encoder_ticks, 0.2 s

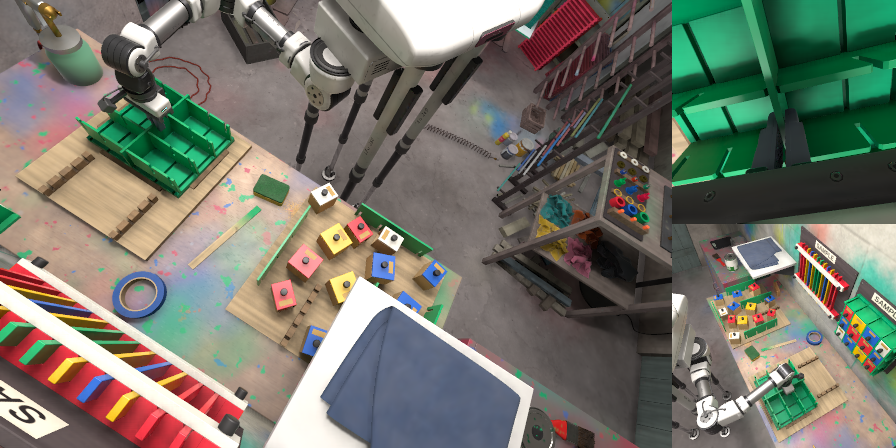R joints 77 101 -82 109 -77 94 10, 671 -175 973, -1 -1 -100, 38 -92 0, 5. Torso joints 613. Base. Camera 748 466 1753, -38 -16 -91, -78 59 22
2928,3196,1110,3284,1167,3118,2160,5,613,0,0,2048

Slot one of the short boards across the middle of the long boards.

2929,3195,1113,3285,1171,3117,2160,20,613,0,0,2048
